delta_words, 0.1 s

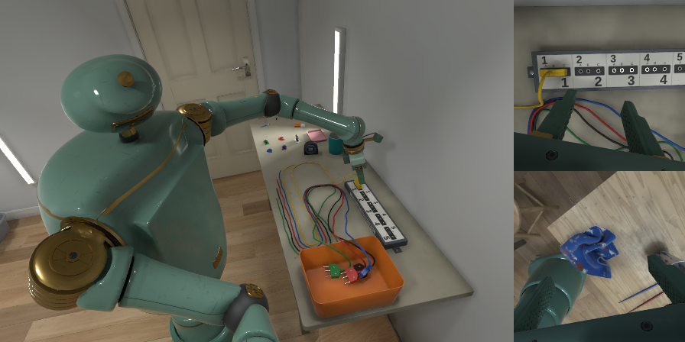R -62 632 22, 0 100 0, -24 0 -97, 110. L 291 690 843, 22 97 -1, -11 1 -99, 54. Base. Camera 839, -8 59 80, 99 14 0

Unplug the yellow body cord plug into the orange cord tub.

R right 0 L right 10 down 5 away 49 ccw 6 tipright 1 B500500500
